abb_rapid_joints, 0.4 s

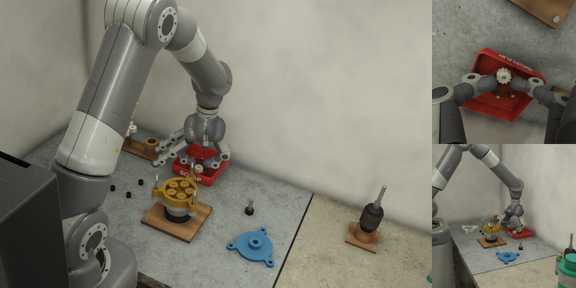R joints 6 26 2 108 -14 54 -132, 571 -30 46, -1 2 -100, -40 92 3, 19, tips 0 -22 158, 30 123 159, 0 20 160, -30 124 157. Torso joints 654. Camera -376 -415 853, 77 28 -58, 41 -90 11
MoveAbsJ [6.0,26.2,2.3,108.2,-13.8,54.0,-131.9], vmax, fine, tool0;
g_MoveTo 18.9;
Set_thumb [0.0,-22.4,157.7];
Set_index [30.3,122.5,159.0];
Set_middle [0.0,19.8,160.0];
Set_ring [-30.3,124.4,156.8];
Set_torso [654.1];

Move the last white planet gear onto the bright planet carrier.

MoveAbsJ [6.0,26.9,2.3,108.4,-13.5,53.0,-131.6], vmax, fine, tool0;
Set_thumb [0.0,-22.4,157.8];
Set_index [30.3,126.1,155.5];
Set_middle [0.0,19.2,159.9];
Set_ring [-30.3,124.5,156.7];
